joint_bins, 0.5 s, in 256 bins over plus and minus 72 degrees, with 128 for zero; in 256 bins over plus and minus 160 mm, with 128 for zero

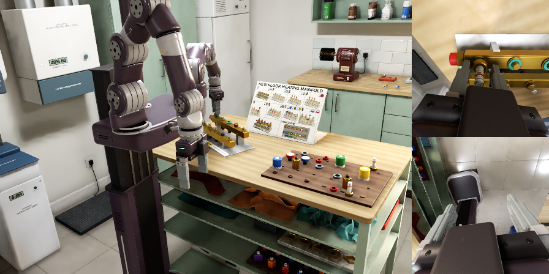R joints 13 15 18 128 0 18 -13, 329 -247 269, 0 0 -100, 0 -100 0, 94. L joints 108 73 12 44 0 50 -61, -113 710 130, 0 1 -100, 73 -68 -1, 39. Torso joints 908. Base. Camera 842 -1028 759, -48 80 -37, 87 49 -6

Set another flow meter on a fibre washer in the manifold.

128 128 128 128 128 128 128 255 128 114 128 136 128 134 128 105 128 128 128 128
